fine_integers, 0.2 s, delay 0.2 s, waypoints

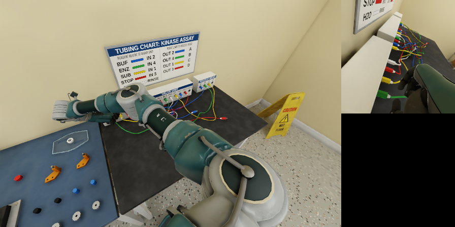R 644 -196 74, 15 -23 -96, -49 -86 13, 9, tips 17 30 107, 18 65 108, 6 44 73, -10 39 63, -22 39 56. Base. Head -49 46. Camera 108 -62 597, 45 -52 -72, -76 -65 0
64434,-19609,7414,28426,-7295,3064,933,1703,2991,10665,1789,6460,10778,617,4389,7267,-1006,3944,6251,-2178,3945,5591,0,0,0,-8580,8031

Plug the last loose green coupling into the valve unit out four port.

61648,-19836,8944,32253,-6845,2159,852,1718,2996,10668,1713,6462,10690,616,4429,7315,-1004,4008,6555,-2142,3930,5868,-38,7,-9,-8420,8032
